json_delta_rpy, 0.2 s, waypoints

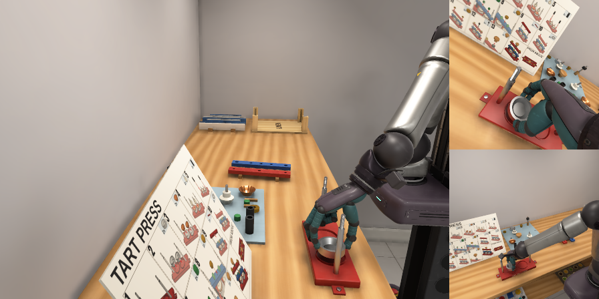R 362 394 54, 0 14 -99, 100 -1 0, 50, tips 15 14 124, 24 79 125, 6 79 125, -10 42 56, -22 42 51. Base. Camera 540 1051 488, 8 -94 -32, -100 -9 0

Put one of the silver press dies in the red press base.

{"arm": {"position": {"x": 0.1, "y": -0.4, "z": -7.2}, "grip": 0.38, "thumb": {"thumb_x": 1.0, "thumb_y": 17.5, "thumb_z": -2.8}, "index": {"index_x": -1.0, "index_y": -9.9, "index_z": -1.1}, "middle": {"middle_x": 0.0, "middle_y": -8.9, "middle_z": -1.9}, "ring": {"ring_x": -0.3, "ring_y": -0.2, "ring_z": 0.3}, "little": {"little_x": 0.4, "little_y": 0.0, "little_z": -0.2}}, "base": {"forward": 0.0, "left": 0.2, "turn_left": 0.0}}
